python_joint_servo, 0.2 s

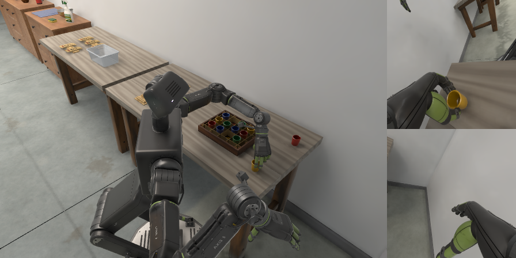R joints -12 86 57 115 91 -98 22, 350 -432 291, 0 0 -100, 100 0 0, 96, tips 15 -12 123, 21 106 124, 4 106 125, -13 107 122, -28 104 102. L joints 85 42 -92 93 115 -60 -53, 466 101 54, 1 0 -100, 8 100 1, 38, tips 15 -19 124, 24 -72 125, 6 -72 125, -10 -40 63, -21 -39 57. Torso joints 337. Base. Camera 111 -837 1012, 3 79 -62, 100 -5 0
right.servo_j([-0.206, 1.503, 0.992, 2.012, 1.591, -1.716, 0.389])
right.gripper.move(0.096)
right.move_thumb(0.015, -0.012, 0.123)
right.move_index(0.021, 0.106, 0.124)
right.move_middle(0.004, 0.106, 0.125)
right.move_ring(-0.013, 0.107, 0.122)
right.move_little(-0.028, 0.104, 0.102)
left.servo_j([1.492, 0.739, -1.597, 1.622, 2.000, -1.052, -0.920])
left.gripper.move(0.038)
left.move_thumb(0.015, -0.019, 0.124)
left.move_index(0.024, -0.072, 0.125)
left.move_middle(0.006, -0.072, 0.125)
left.move_ring(-0.010, -0.040, 0.063)
left.move_little(-0.021, -0.039, 0.057)
torso.move(0.337)
base.move(0.000, 0.000, 0.000)

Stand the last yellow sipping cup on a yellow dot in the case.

left.gripper.move(0.023)
left.move_thumb(0.015, -0.023, 0.124)
left.move_index(0.024, -0.069, 0.125)
left.move_middle(0.006, -0.069, 0.125)
left.move_ring(-0.010, -0.040, 0.061)
left.move_little(-0.020, -0.040, 0.055)
